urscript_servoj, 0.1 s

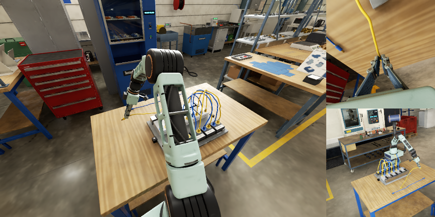R joints 18 44 13 80 16 55 85, 633 7 100, 10 37 -92, -97 23 -2, 9. Torso joints 363. Base. Head -29 40. Camera -6 93 659, 67 -38 -64, -49 -87 0
servoj([0.3138, 0.7729, 0.2349, 1.3996, 0.2754, 0.9530, 1.4899])
rq_move(239)
set_torso([0.363])
set_base([0.000, 0.000, 0.0000])
set_head([-0.5142, 0.6986])

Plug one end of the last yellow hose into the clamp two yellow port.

servoj([0.1856, 0.6399, 0.1079, 1.5022, 0.0688, 0.9932, 1.5621])
rq_move(255)
set_head([-0.5122, 0.6980])
